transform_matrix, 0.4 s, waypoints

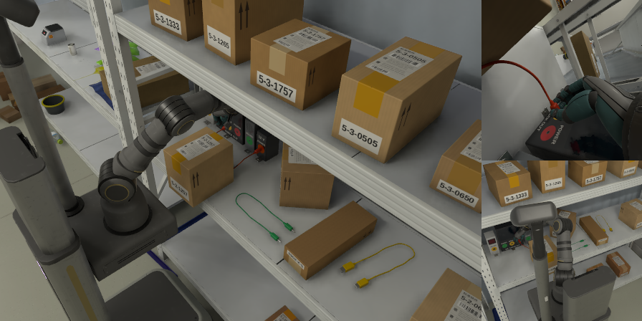R 535 109 99, 26 5 -96, -19 98 0, 8, tips 13 27 105, 20 48 106, 5 48 106. Base. Camera -235 -887 1029, 49 57 -66, 76 -65 0
matrix: -0.946 -0.189 0.264 0.535 -0.181 0.982 0.054 0.109 -0.270 0.004 -0.963 0.099; gripper: 0.008; thumb: 0.013 0.027 0.105; index: 0.020 0.048 0.106; middle: 0.005 0.048 0.106
base: 0.000 0.000 0.000

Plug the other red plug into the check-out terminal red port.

matrix: -0.962 -0.023 0.274 0.545 -0.022 1.000 0.006 0.098 -0.274 0.000 -0.962 0.059; gripper: 0.000; thumb: 0.014 0.043 0.100; index: 0.019 0.041 0.103; middle: 0.004 0.038 0.101
